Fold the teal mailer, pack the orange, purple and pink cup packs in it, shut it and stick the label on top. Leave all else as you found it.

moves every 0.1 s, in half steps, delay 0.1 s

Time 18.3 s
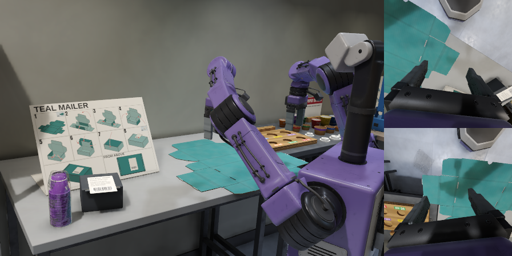C515 R609593614500600500439500420094e609530530 L527588556500600500439500421094e529552474

hold
R500498500 L500498500
R500490500e500492500 L500490500e500492500
R500482500e500482500 L500482500e500482500
R500470500e500470500 L500470500e499470498
R502462499e500460500 L499462498e499460498
R500452500e500454500 L500452500e500452500
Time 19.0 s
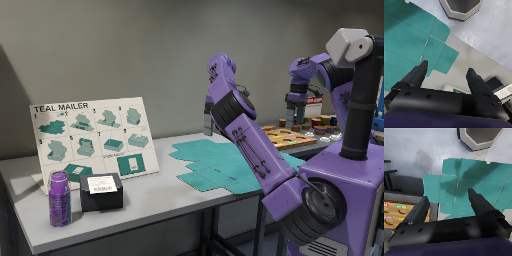C515 R609589614500600500439500421094e609527530 L527584556500600500439500421094e529549474

R500444500e502448499 L500444500e503448501
R499438498e504448498 L502438499e505446502
R502440499e504448498 L500440500e505448502
R502446499e502450499 L500446500e503450501
R500450500e500450500 L500450500e500450500
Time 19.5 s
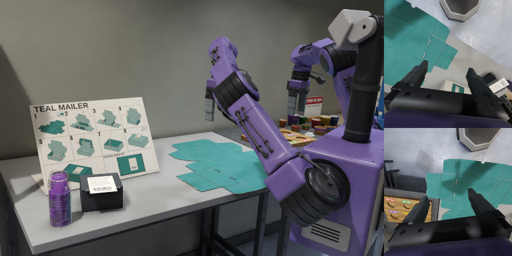C515 R609576614500600500439500421094e610516530 L527571555500600500439500421094e530538474

R498452501e500450500 L500452500e499450498
R498450501e500450500 L500450500e500450500
R500452500e500450500 L500452500e500450500
R502450499e500450500 L500450500e500450500
R502452499e500450500 L500452500e497450499
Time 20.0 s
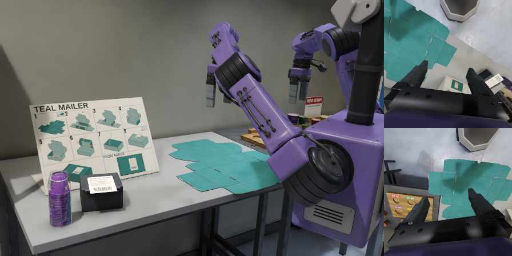C515 R609565614500600500439500421094e610504530 L527560556500600500439500421094e530526474

R500448500e500450500 L500448500e500450500
R499450498e500450500 L500450500e499450498
R499448498e500450500 L500448500e500450500
R500452500e500450500 L499452498e497450499
R500450500e500450500 L499450498e499450498
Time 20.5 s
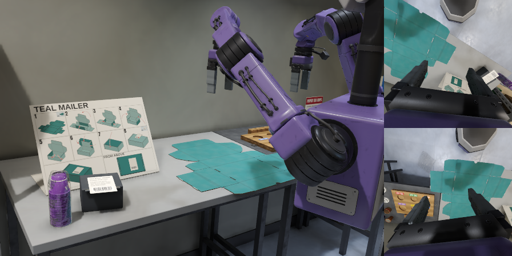C515 R609553613500600500439500420094e610493530 L527549556500600500439500421094e530515474

R500450500e500450500 L500450500e500450500
R500448500e500450500 L500448500e503450501
R500450500e500452500 L502452499e500450500
R500452500e500452500 L502452499e499452498
R500454500e498452501 L500454500e497452499
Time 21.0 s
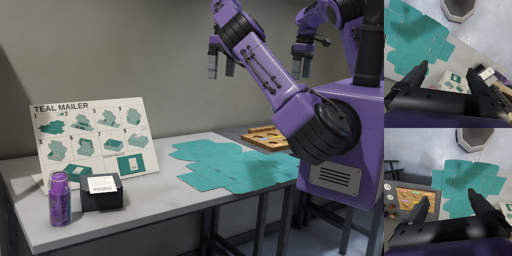C515 R609542614500600500439500420094e610481530 L527537555500600500439500421094e530503474

R500450500e500450500 L500450500e500450500
R500450500e500450500 L500450500e500450500
R500450500e500450500 L500448500e500450500
R499450498e500450500 L500450500e500450500
R499452498e499450498 L500452500e499450498
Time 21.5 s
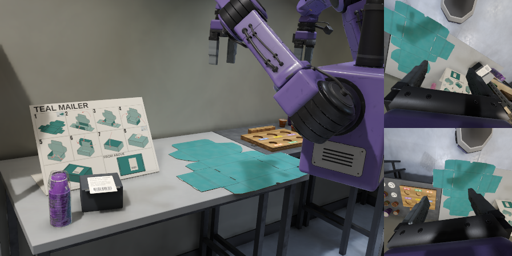C515 R609531614500600500439500421094e610470530 L527526556500600500439500421094e530492474

R500456500e497452499 L500458500e496452497
R500466500e496456500 L499464498e492456497
R500476500e498468501 L500474500e495468498
R500486500e500482500 Le497482499
L500494500
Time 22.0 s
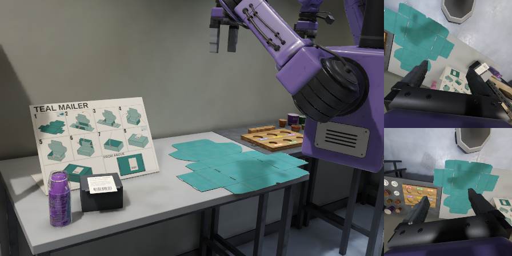C515 R609523614500600500439500420094e609460530 L527518556500600500439500421094e529482474

hold
hold
hold
Re518492500
Re537484501
hold
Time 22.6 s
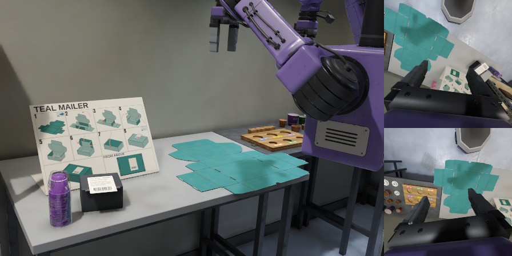C515 R609522614500600500439500421094e610459530 L527518556500600500439500421094e529481474

Re523490502
hold
R499498498
hold
hold
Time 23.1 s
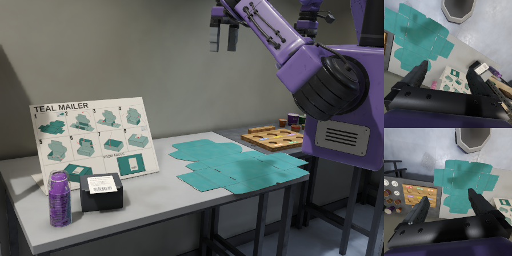C515 R609522614500600500439500420094e615457531 L527518556500600500439500421094e529481474

hold
B502500500
B508500498
B517500496
B528500493
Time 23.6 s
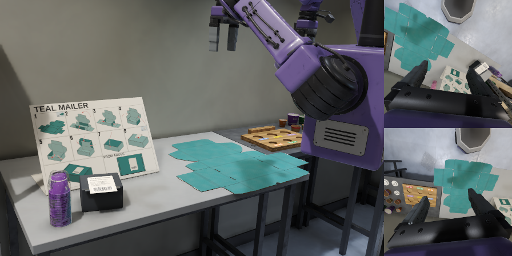C515 R608522614500600500439500421094e614457531 L526517557500600500439500421094e528481475

B538500490
B547499488
B554499486
B561499486
B565499486
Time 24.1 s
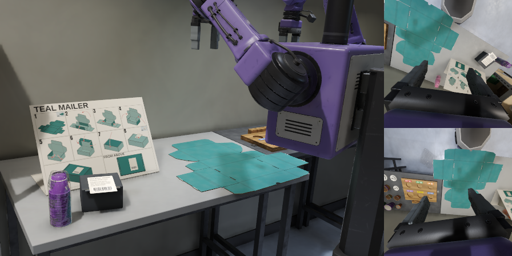C515 R595522630500600500436500423094e600457544 L511517575500600500436500423094e511481491

B568499484
B569499484
B568499484
B565499484
B561499485
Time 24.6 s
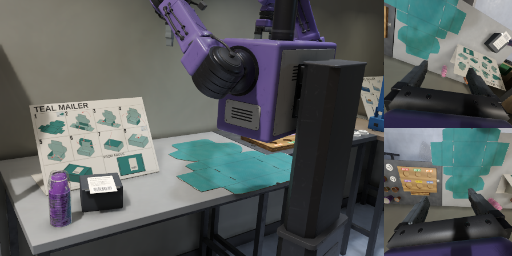C515 R576522654500600500431500427094e577457568 L489518605500600500431500427094e485481520

B556499487
B549499489
B541500491
B531500494
B521500495
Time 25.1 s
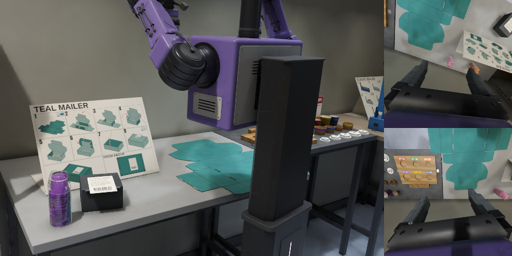C515 R564522673500600500428500430094e559457588 L474518627500600500428500430094e466481544

B510500496
hold
hold
hold
hold
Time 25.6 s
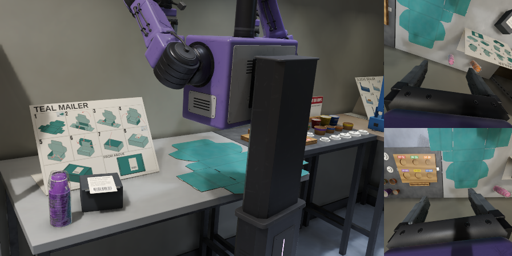C515 R563522674500600500428500431094e556457592 L473517630500600500428500431094e462481549

hold
R471516497497488504500 L473518496500482500500
R444532488496476506500 L451532487500462500500
R410552478494460510500 L419552478500440500500
R386564475495452512500 L397564474500426500500
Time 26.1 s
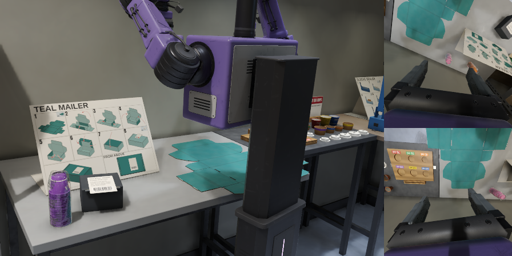C515 R557526673497600498434497425094e556457591 L468521629500600500438500421094e459482547

R373572475494446514500e482508514 L383574474500418500500
R371574476495444516500e480510519 L382576475500416500500
R373576475496444518500e480512526 L385574473500416500500
R375576474497444520500e481514532 L387572472500416500500
R375574474499446521500e479518538 L387572472500416500500
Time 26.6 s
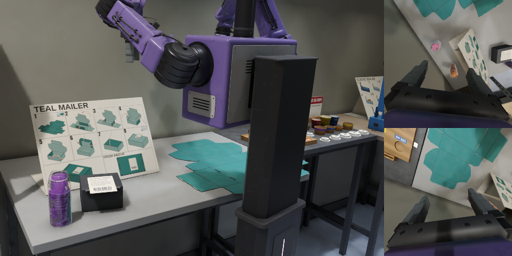C515 R529542667489599491472488405094e552459595 L442538623500600500498500400094e444488540

R373572475500446522500e476522541 L385574473500416500500
R371574476500446522500e474528545 L385576473500416500500
R371574476503446523500e469532549 L387576472500416500500
R371576476503446523500e466538551 L390578469501416502500
R373574475504446525500e463546550 L395582466499418503500
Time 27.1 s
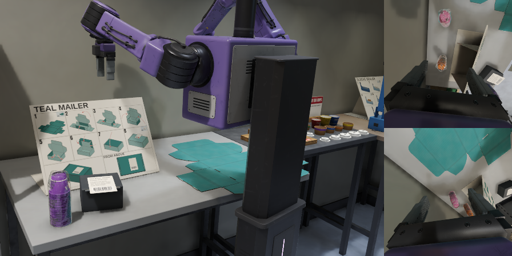C515 R500559661479596483517487402094e546464604 L416555616501600500560499420094e434498534

R373574475505448527500e459554552 L405588463501424502500
R373574475506450526500 L418596463500434500500
R375578474507456523500 L438608471500456500500
R378582472507466519500 L460616480
R382586471505480513500 L481608489
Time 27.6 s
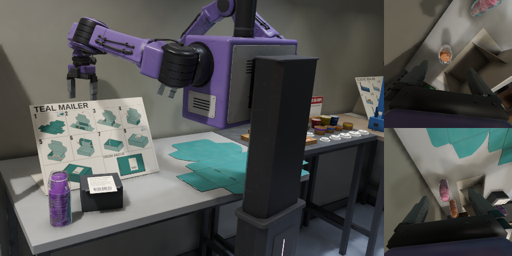C515 R472577655470592476554496416094e536477615 L397577608501600500591499459094e428510531

R385586469 L494590496
R400578472 L499556498
R420562476e465576511
R452538486e483548511
hold
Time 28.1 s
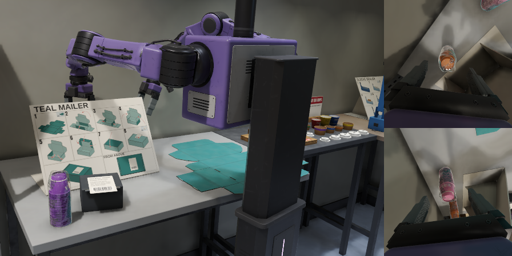C515 R449594648468592475560499420094e524496619 L396592607501600500592499460094e427519532

R496502502
hold
L500500500
R497504499 L498506501
R487532491 L498536501
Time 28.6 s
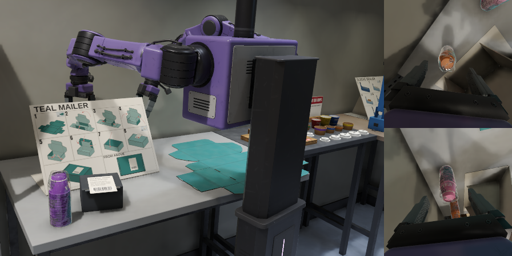C515 R448595648467591476559500419094e523499620 L396592607500600500592500460094e427519531

R477562482500498500497e486552512 L498570501501500502497
R470584477e484572513 L497594499
R467586479501500502497e483576506 L496596500500500500497
R472572481e483566497 L497578499500500500500
R482548487501502502497 L497554499500500500497
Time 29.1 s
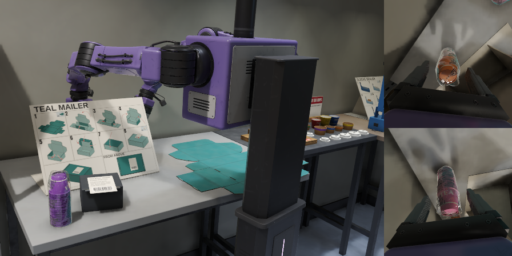C515 R442610644468591475560500420088e520511621 L395608607500600500592500460088e428527534

R491524491 L499528498
R498508496500500500497 L502510499501500502497
hold
R500500500500500500497 L500500500500500500497
R500500500
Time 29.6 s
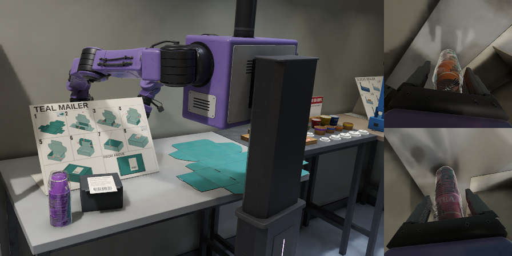C515 R441614643467591476560500420079e519517621 L395613607500600500592500460079e429531535

R500500500500500500497 L500500500500500500497
hold
R500500500500500500497 L500498500500500500497
hold
R500500500500500500497 L500500500500500500497
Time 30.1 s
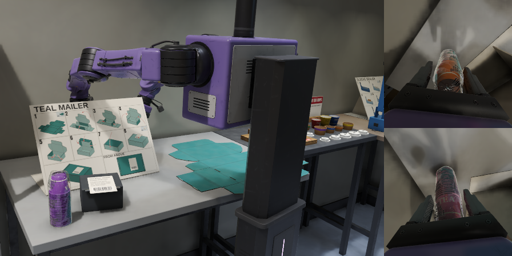C515 R441614643467591476559500420073e519517621 L395613607500600500592500460073e429531536

hold
R502500499500500500497 L502500499500500500497
hold
R500498500500500500497 L500498500500500500497
hold
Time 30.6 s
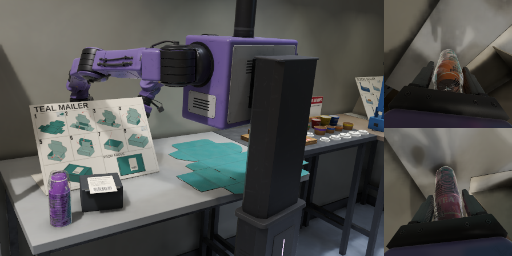C515 R441615643467591476560500420064e519517621 L395613607500600500592500460064e429531536

R500500500500500500497 L500500500500500500497
hold
R502500499500500500497 L502500499500500500497
hold
R500498500500500500497 L500500500500500500497
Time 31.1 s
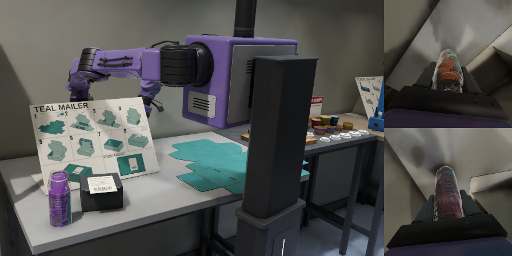C515 R441614643467591476560500420058e519517621 L395613607500600500592500460058e429531536

hold
R500500500500500500497 L500500500500500500497
hold
R500500500
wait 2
Re503500505
Re513502520
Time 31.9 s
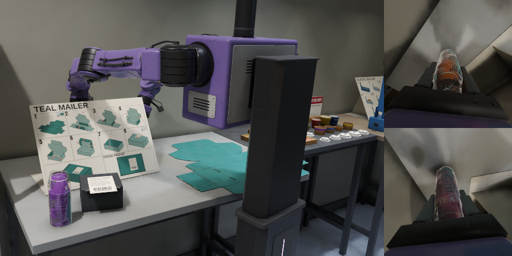C515 R441614643468591476560500420055e519517621 L395613607500600500592500460054e429531536

Re521504532
Re527508540
Re526512538
Re527514536
Re526518534
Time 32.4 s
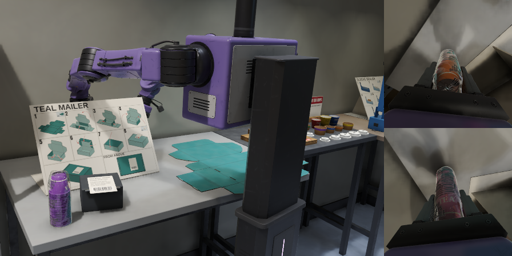C515 R441614643468591476560500420055e523518627 L395613607500600500592500460054e429531535

Re531520534
R500500500e529522530
Re528526528
R500494500e523522524 L500494500
R500478500e519506520 L500474500
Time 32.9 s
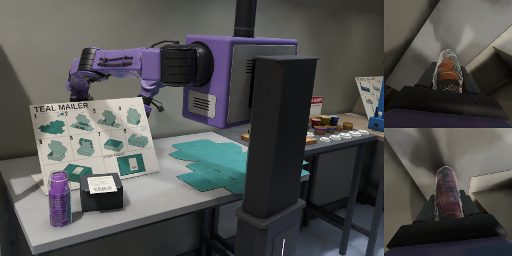C515 R441614643467591476559500420055e529523635 L395613607500600500592500460054e429531536

R507464501e520478517 L500452500
R535462498 L500432500
R571468493 L502418499
R606468488500498500500 L502396499
R626466478500494500500 L503378501
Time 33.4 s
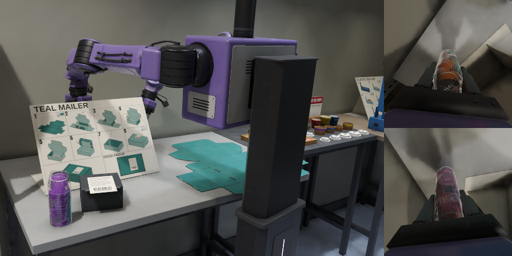C515 R448608642467591476559500420055e536517640 L395600607500600500592500460054e428525533

R628468460502482499500 L502368499
R620476436504468495500 L502364499
R605484411504460494500 L501366497
R593490392504458494500 L499366498
R587494379502458495500 L500366500
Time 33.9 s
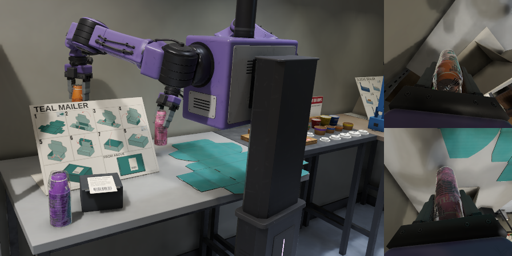C515 R475602630473592473573502432055e554499646 L395571607500600500592500460054e428510530

R582496375502458495500 L502368499
R579498374500458496500 L503370496
R566498374500458496500 L504380487
R539498374499458498500 L508402467
R505500374499458498500e440500470 L509430439
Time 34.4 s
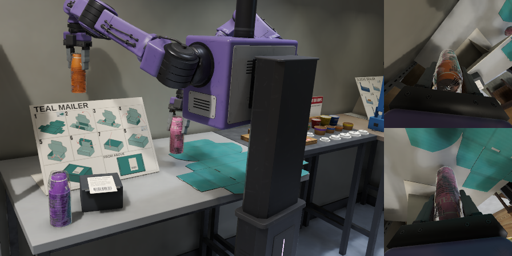C515 R492601602485593468591501459055e555489642 L396541606500600500592500460054e433497532

R468502372497458499500 L514462410
R442502370496460497500 L519484387
R427502371495460498500 L523500374
R423506371494460501500 L525508368
R421512376492460502500 L523516369
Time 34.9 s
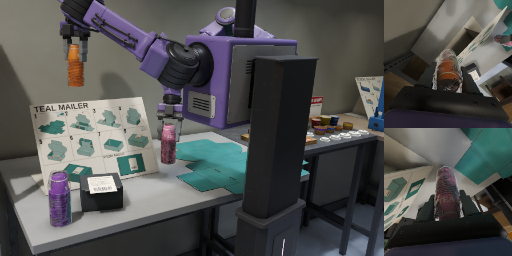C515 R483601573498593463600499491055e537493633 L400535584499600500592501460054e429490508

R422518387493464504500e419582447 L519528374
R428524411495476503500e433578449 L510542378
R440524436496488502500 L503552386
R465516466 L498554404
R485508488 L499544428
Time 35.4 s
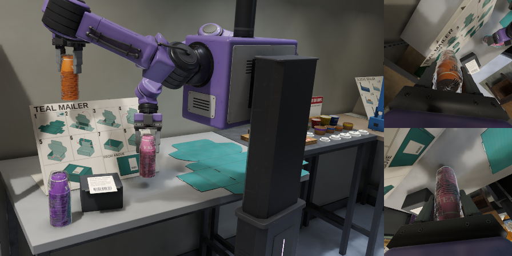C515 R467606552505591460599499512055e520509620 L402542556499600501592501460054e427497479

L501526459
L503512485
hold
hold
hold
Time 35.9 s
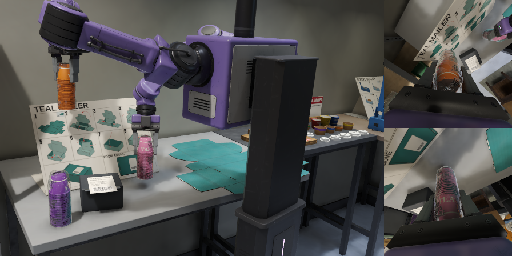C515 R467606551505591459599500511055e518511618 L403547549500600500592500460054e429503470

hold
R502520499
R501542502
R501548502
R500536500
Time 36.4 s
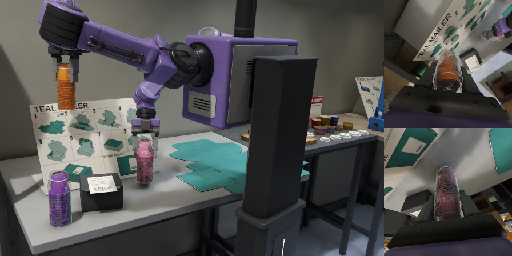C515 R466611551505591459599500511055e518513618 L403547549500600500592500460054e429503470

R500518500
R502508499501500502529
hold
hold
hold
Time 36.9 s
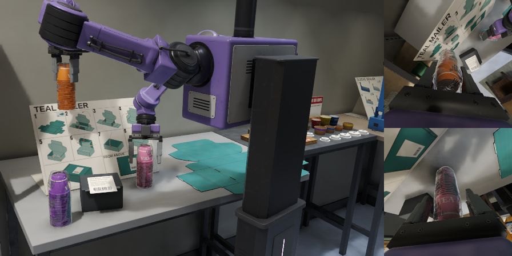C515 R467615551504591460599500511084e517516617 L403547549500600500592500460054e428503470

R499492503500500500505
R497462517
R497426533500500500505
R496400545
R500398547
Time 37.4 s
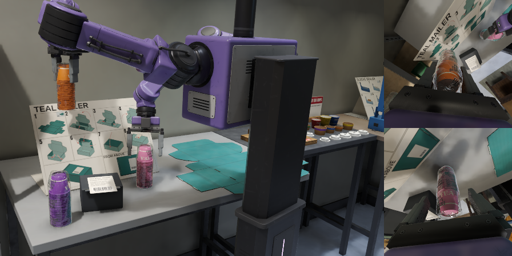C515 R466606555504592460599501511094e519512620 L402547549500600500592500460054e428503470

R515414551500498500500
R534432554503496501500e552456545
R557436567506488504500
R569432582511482508500
R570430597513476512500
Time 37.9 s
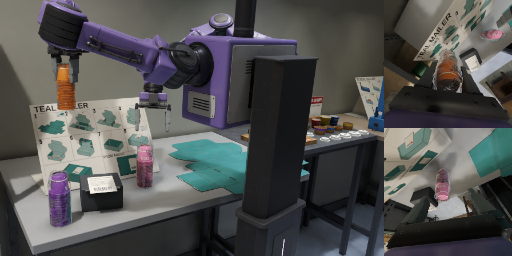C515 R472588568503593462599503515094e530499629 L402547549500600500592500460054e429503470

R564434607514474511500
R552440619514474511500
R540446628516474510500
R534450633516474510500
R532452634515474508500e586500532
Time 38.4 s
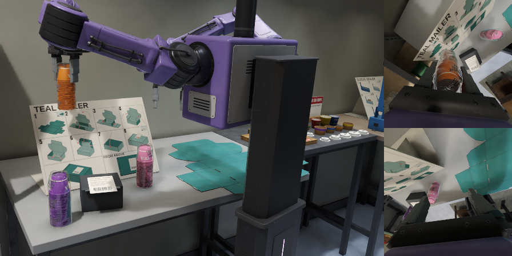C515 R484574594500596473593510534094e552489641 L403547549500600500592500460054e429503470

R532452634515474508500e583506530
R532450637515474508500e577508523
R532450637517474507500e571506515
R531452635517474507500
R531452635518474504500
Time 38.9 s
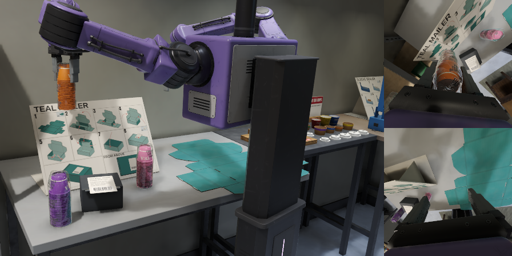C515 R491562624497599484584511554094e571490647 L403547549500600500592500460054e428503470

R530452633518474504500
R528458616515478503500
R523466594513482503500
R514480558
hold
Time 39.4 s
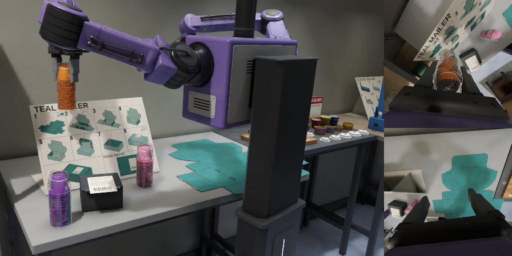C515 R496553650495600494573508568094e582491648 L403547549500600500592500460054e429503470

R501498506
hold
hold
hold
R501500502 B497500506
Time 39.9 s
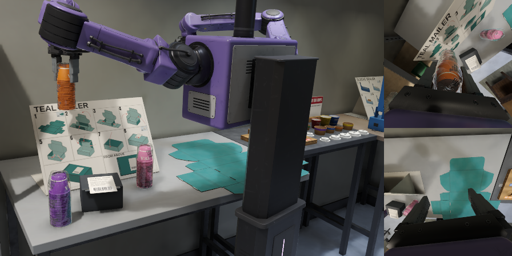C515 R496552651495600495572507569094e583492648 L402547549500600500592500460054e428503470

B493500516
B487500528
R501498493501498502500 L501498493 B482499539
R500496491 L502498490 B477499549
B473499558
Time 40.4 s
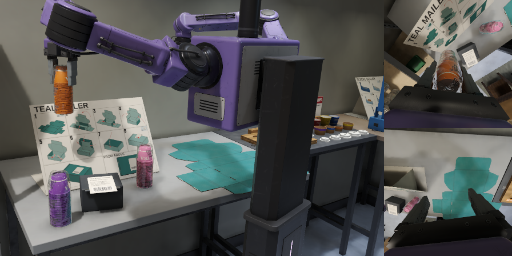C515 R489553642495600494565507576094e577492647 L405547531500600500595500469054e437503458

R501498497 B470498565
B467498572
B464497575
L504498498 B462497578
B462497579
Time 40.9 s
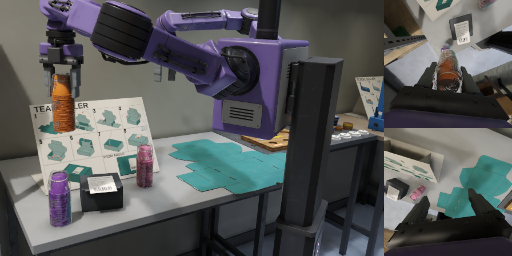C515 R476552612497600493543507590094e560492640 L423547483500600500600500494054e470503422

R502498499 L504498498 B463497578
B464497576
B465497573
B468498567
B471498560
